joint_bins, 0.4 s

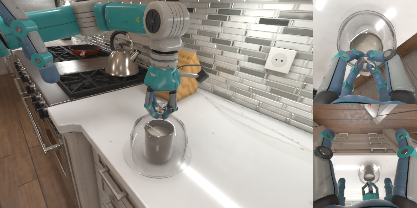R joints 125 27 -74 80 125 -97 -7, 353 38 1226, 0 0 -100, 0 100 0, 126, tips 0 -73 123, 72 0 123, 0 72 123, -72 0 123. L joints 93 57 -78 82 -80 91 -4, 536 267 1056, 2 3 -100, 68 -74 -1, 10, tips 0 13 122, 10 0 121, 0 -10 121, -13 0 122. Torso joints 458. Camera 545 -127 1287, -5 88 -46, 100 8 5

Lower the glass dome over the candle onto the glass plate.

128 128 128 128 128 128 128 255 128 128 128 128 128 128 128 128 128 128 128 128 128 128 128 128 128 128 128 37 128 134 129 134 128 130 129 120 130 120 128 130 128
